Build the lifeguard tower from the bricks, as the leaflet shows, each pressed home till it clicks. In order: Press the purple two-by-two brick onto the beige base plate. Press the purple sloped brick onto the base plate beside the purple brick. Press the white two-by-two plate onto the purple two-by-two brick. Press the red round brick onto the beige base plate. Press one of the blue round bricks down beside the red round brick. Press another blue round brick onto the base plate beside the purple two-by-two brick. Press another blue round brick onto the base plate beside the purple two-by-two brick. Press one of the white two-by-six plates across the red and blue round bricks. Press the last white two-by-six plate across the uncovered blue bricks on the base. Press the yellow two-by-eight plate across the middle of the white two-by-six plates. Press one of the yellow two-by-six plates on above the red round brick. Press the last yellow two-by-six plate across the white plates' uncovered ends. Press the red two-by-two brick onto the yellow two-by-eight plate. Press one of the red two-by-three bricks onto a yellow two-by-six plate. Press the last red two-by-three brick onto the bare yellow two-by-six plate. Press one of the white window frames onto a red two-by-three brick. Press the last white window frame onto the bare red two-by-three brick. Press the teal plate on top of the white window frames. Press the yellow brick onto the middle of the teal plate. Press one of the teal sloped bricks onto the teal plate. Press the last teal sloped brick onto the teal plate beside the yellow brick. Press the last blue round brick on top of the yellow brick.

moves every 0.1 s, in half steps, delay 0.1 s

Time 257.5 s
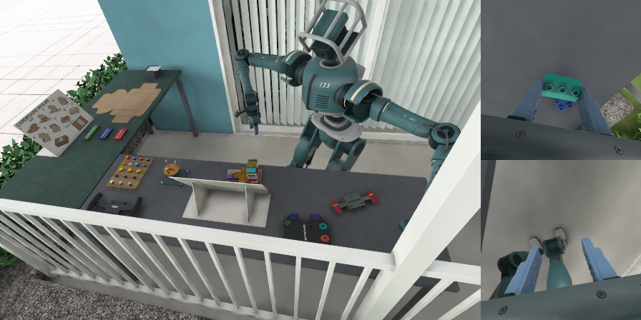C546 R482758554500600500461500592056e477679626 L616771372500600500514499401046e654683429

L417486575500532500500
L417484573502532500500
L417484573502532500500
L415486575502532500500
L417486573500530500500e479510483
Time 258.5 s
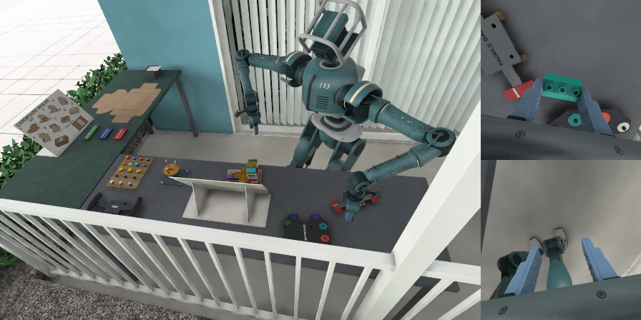C546 R482758554500600500461500592056e478680626 L575763409500600500460500408046e645684422

L417484573500532502500
L417484573500530500500
L417484573500530500500e405502468
L417484573502532500500e403500474
L417482571502532500500
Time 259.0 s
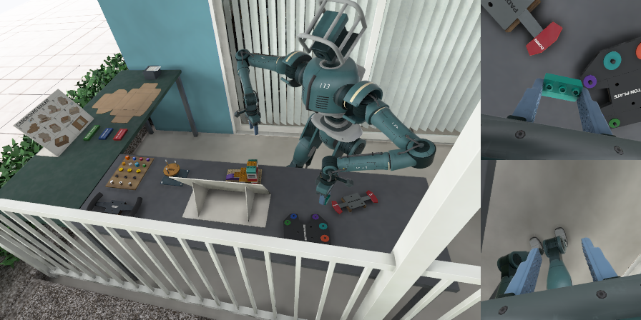C546 R482758554500600500461500592056e478680626 L553759429500600500436500423046e625686414

L419484571502530500500
L419486573500530500500
L417484573500530502500
L417484573500532502500e391496512
L417484571500532502500e389490522
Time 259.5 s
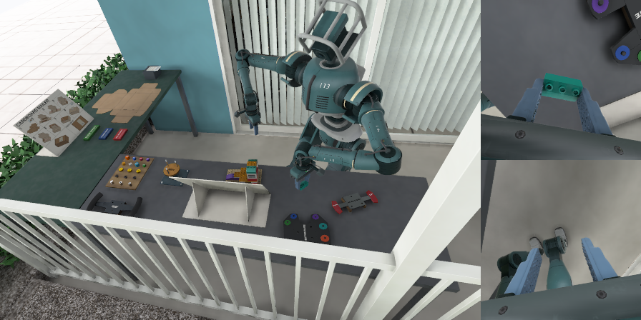C546 R482758554500600500461500592056e478680626 L531755448500600500417500444046e596687411

L419484571500530500500
L417484573502530500500
L417482573502530500500
L419484571500530502500
L417484573500532502500
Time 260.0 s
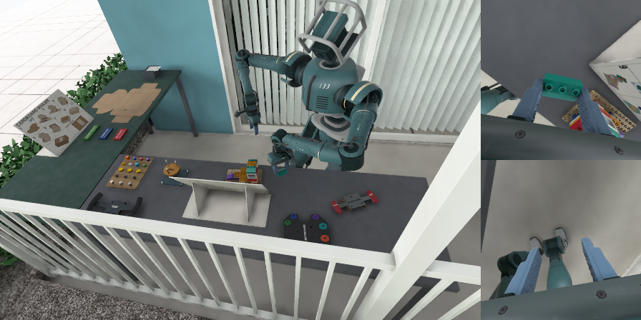C546 R482758554500600500461500592056e478680626 L510750467501600500405501470046e568686420

L417484571500532502500
L417484571500530502500e421494569
L419484571502530502500e425488575
L425492567502528502500
L434504557500526502500
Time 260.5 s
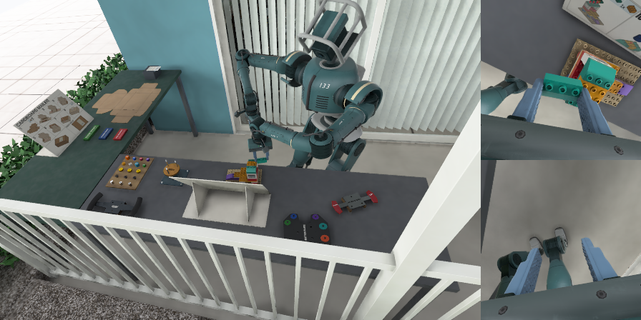C546 R482758554500600500461500592056e478680626 L486746488500600500400500501046e542685442

L454514538500518500500
L479522517500510500500
L494516504500506502500
hold
L500500500
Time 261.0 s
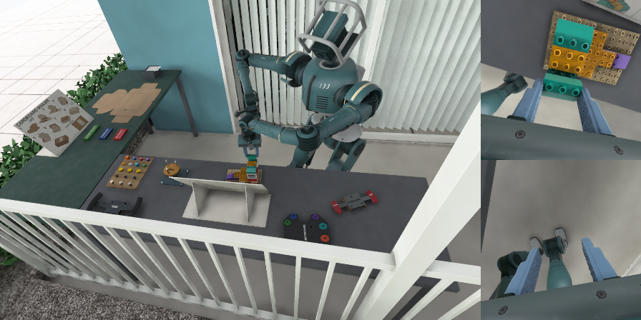C546 R482758554500600500461500592056e478680626 L478749495500600500401500513046e537687449

hold
hold
hold
L500500498
hold
L500498498
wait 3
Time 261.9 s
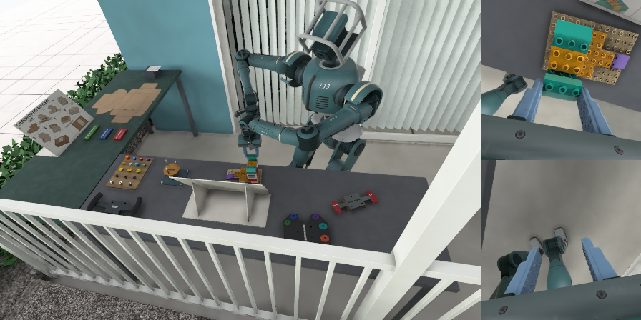C546 R482758554500600500461500592056e478680626 L478749495500600500401500514046e538687449

L500508498500500498500
L500514498
L500524500500502498500
L500528500
L500524498500500498500
L500514496
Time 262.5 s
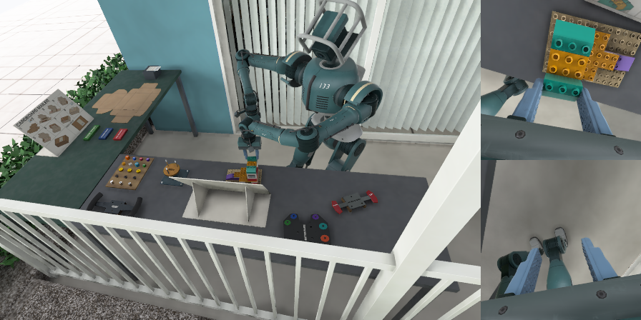C546 R482758554500600500461500592056e478680626 L478754495501600500401501514046e537690450

L500510498
L500510498
L500512500
L502514500
L502522500
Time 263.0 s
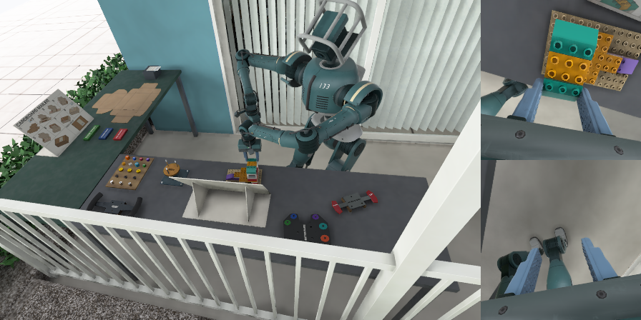C546 R482758554500600500461500592056e478680626 L478756494502600500401501514046e537691450

L504528500
L504530500
L504536498
L504538498
L504540498
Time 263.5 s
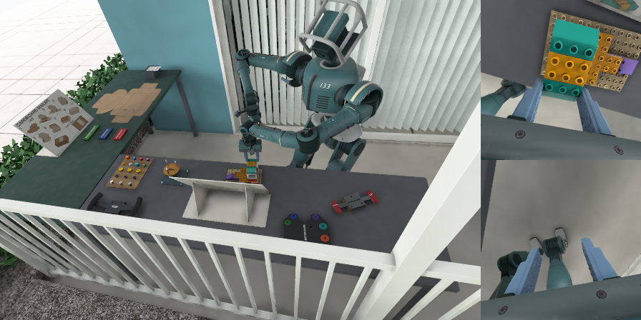C546 R483758554499600500461500592056e478680626 L478757494500600500401500514046e538692450

L504542500
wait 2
L502522500
L500504500e498494502
L500502500
L500500500500500498510
L502500500500500498509
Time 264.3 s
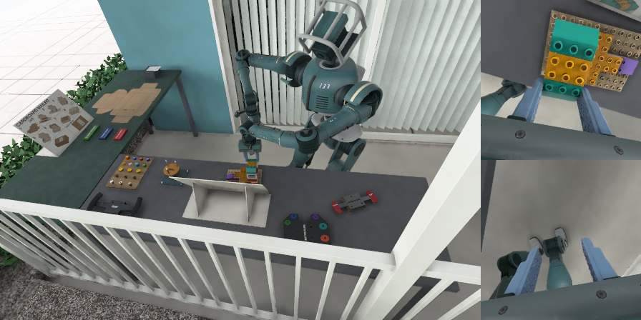C546 R482758554500600500461500592056e478680626 L478757494501600500401501514046e537691450

hold
hold
L500498500
L500488500
L500474500
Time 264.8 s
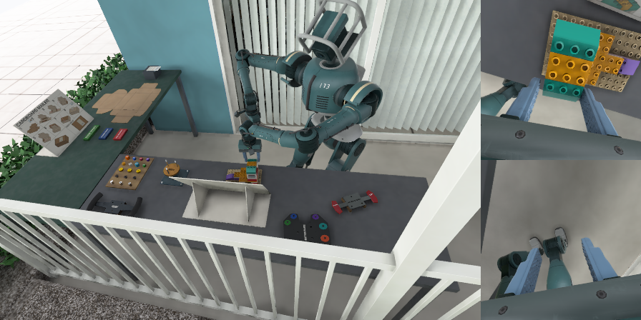C546 R482758554500600500461500592056e478680626 L478756494502600500401502514055e537691450

L502466500500496502500
L510464496500492502500
L535472485500484500500
L559482474500474500500
L579498465500466500500
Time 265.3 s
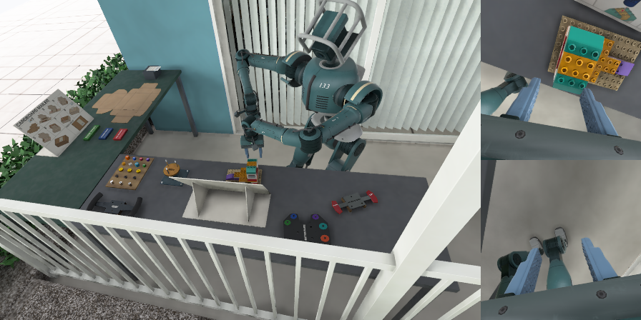C546 R482758554500600500461500592056e478680626 L483748492501600500400501506055e540687446

L590508462500464500491e561494428
L596514460500464500500
L596514460500462500500
L596514460500462498500
L598516460500460498500
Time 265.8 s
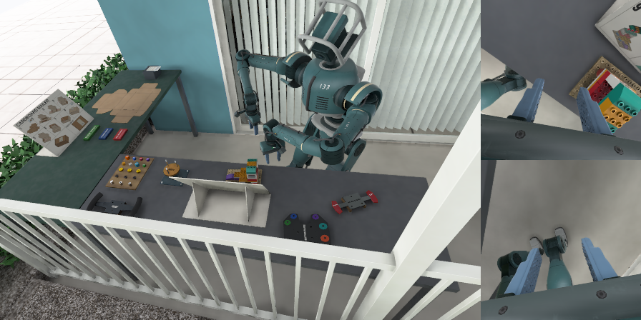C546 R482758554500600500461500592056e478681626 L506750482499600500404499472046e556686428

L596516460500462498500
L596514458500462498500
L592514454500462498500e594498462
L592514450500462498500
L588514445500462498500
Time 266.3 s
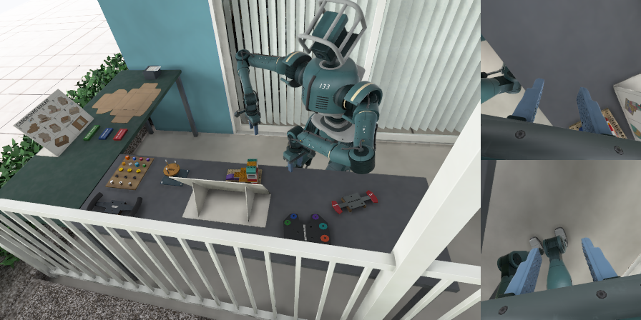C546 R482758554500600500461500592056e478680626 L532754470499600500420500441046e579688415

L584514441500462498500
L581514437500462500500
L579514435498462500500
L577512429498462498500
L573510423500462498500
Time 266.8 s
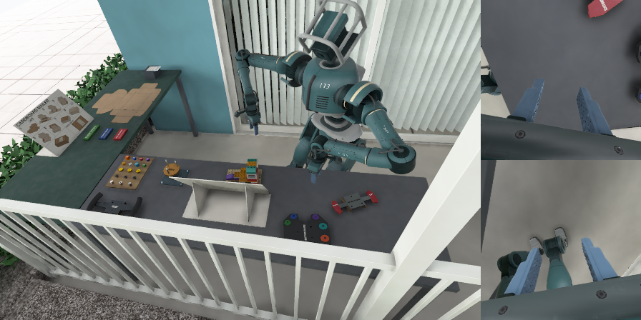C546 R482758554500600500461500592056e478680626 L555758452500600500448500415046e618687412

L567510419500462500500
L563510416500462500500
L559510416498464500500
L558510412498462498500
L556510412500462498500
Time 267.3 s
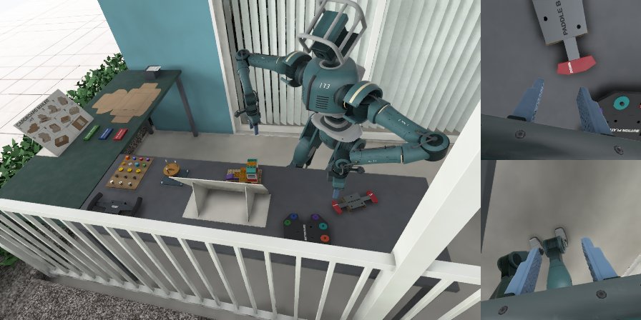C546 R482758554500600500461500592056e478680626 L570760432500600500477500403046e641685420

L554510412500462500500
L552510412500462500500e539498528
Re500506502 L552508410498462500500e531502523
L552508410498462500500e523500517
L554508410500462500500e516496511
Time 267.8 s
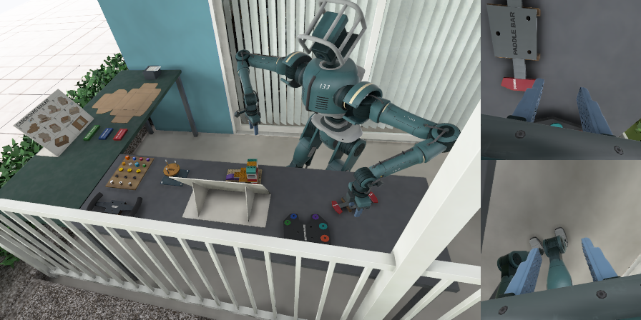C546 R482758554500600500461500592056e478681626 L584763409500600500512500401046e653683428

L556510410500462500500e508498504
L554510412500464500500e502500500
L554510412498462500500e496502494
L554510410498462500500e488502492
L552510412500462500500e480504487
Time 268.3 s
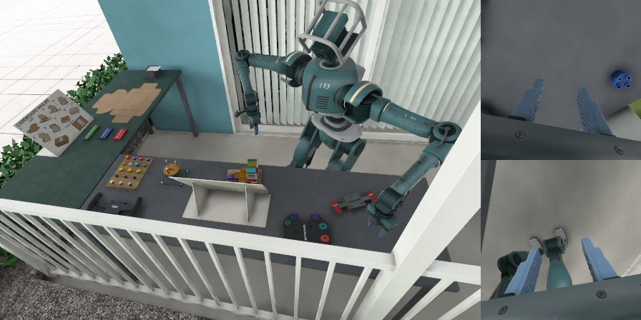C546 R482758554500600500461500592056e478680626 L599766385500600500545500411046e654683429

L552510412500464500500e475504481
L549516418498464500500e471506479
L543524430498468498500
L528528455498478498500
L511526478500486500500
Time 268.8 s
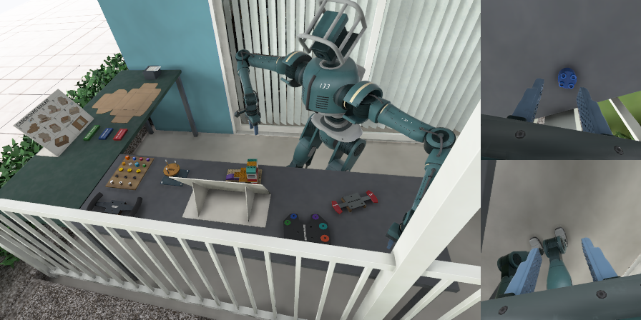C546 R482758554500600500461500592056e478680626 L611770364500600500571500429046e647684424

L504516494
hold
L500500500498500500500
hold
hold
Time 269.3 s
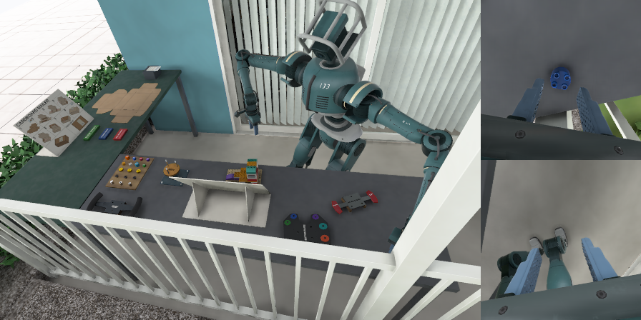C546 R482758554500600500461500592056e478680626 L612773363500600500574500433046e645685422

L500508500
L500520500
L500536500
L500544502500502500489
L500536500
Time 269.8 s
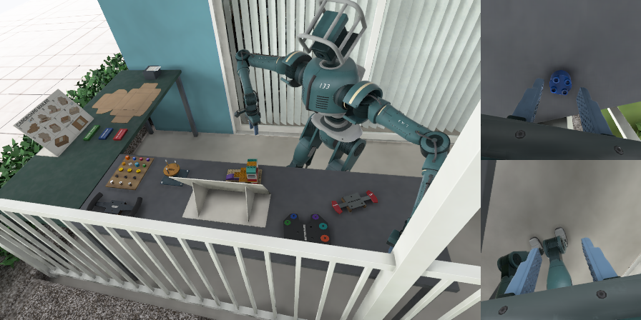C546 R482758554500600500461500592056e478680626 L612778363500600500574500432045e643685421

L500524500
L500512500
hold
hold
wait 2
L500498500500498500465
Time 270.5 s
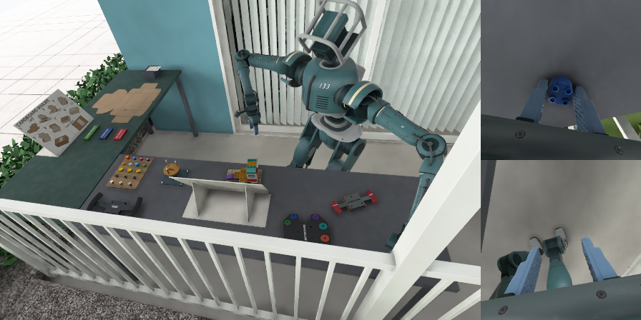C546 R482758554500600500461500592056e478680626 L612783363500600500573500432035e640686420

hold
L500490502
L496478504
L483466513500498500500
L469462529502494498500
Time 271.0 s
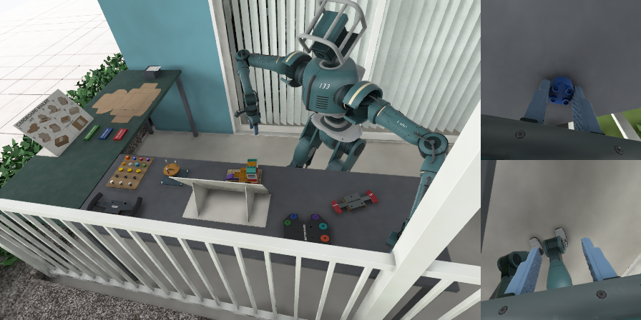C546 R482758554500600500461500592056e478680626 L611780363500600500574500433030e642686420

L446464550500492500500
L429472565500490500500
L419476575502490500500
L417480577502490500500
L417482577502490500500
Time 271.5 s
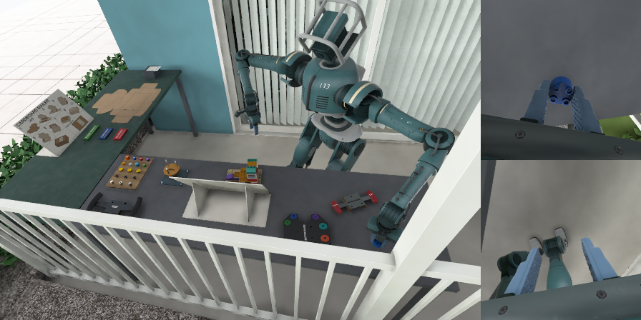C546 R482758554500600500461500592056e478680626 L594771379500600500579500439030e646684423

L419482575502490500500
L417482575502488500500
L417480575500488500500
L419480577500490500500
L419482575502490500500
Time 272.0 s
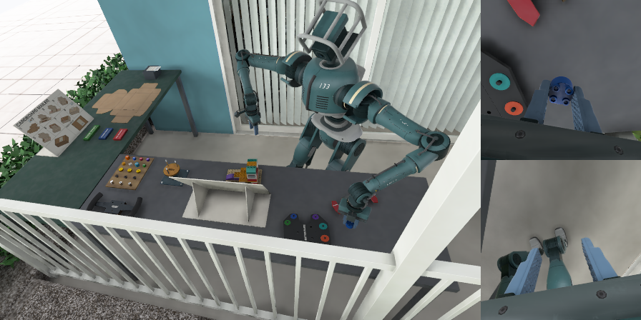C546 R482758554500600500461500592056e478680626 L573766399501600500585499447030e641685420

Re502500500 L417482575502488500500e443500474
L417482575502488500500e435496473
L417480575500490502500e429498475
Re500496500 L419482577500490500500e421498477
L419480575502490500500e415502483
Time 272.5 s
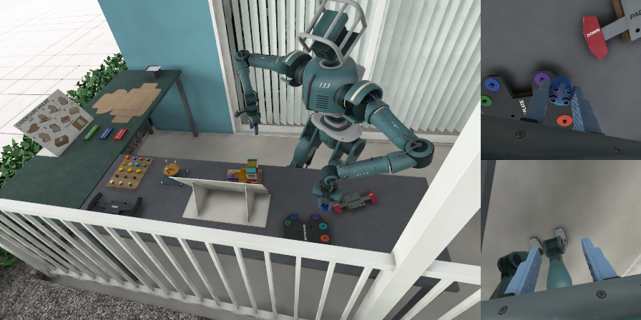C546 R482758554500600500461500592056e478681626 L551761419500600500589500455030e626685414

L417480575502490500500e406502486
L419482575502488500500e404500492
L417480577500488500500e398494498
L419480575500490500500
L419480573500490500500
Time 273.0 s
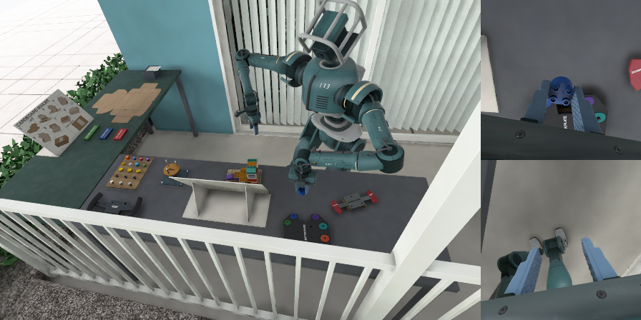C546 R482758554500600500461500592056e478680626 L530756439501600500593499464030e601685411

L419480575502490502500
L419480575502490502500
L419480575500490500500e398492536
L419482575500490500500
L419480575500490502500
